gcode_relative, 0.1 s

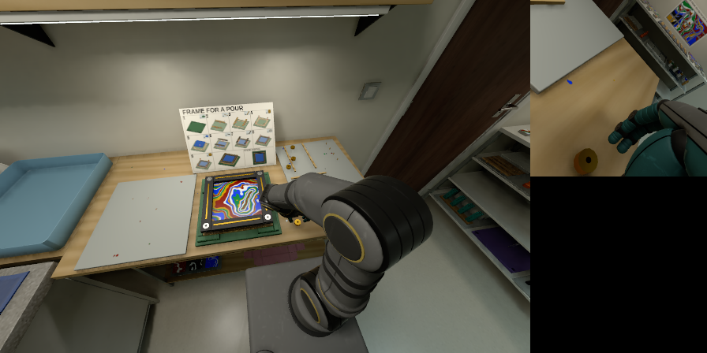R 310 -22 50, 0 0 -100, 0 -100 0, 37, tips 12 14 104, 20 64 105, 5 64 105. Base. Head -9 49. Camera 16 147 652, 65 -10 -75, -15 -99 0

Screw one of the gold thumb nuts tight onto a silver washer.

G91 G1 X1.4 Y-1.1 Z-7.9 A0.0 B0.0 C0.0 S37.5
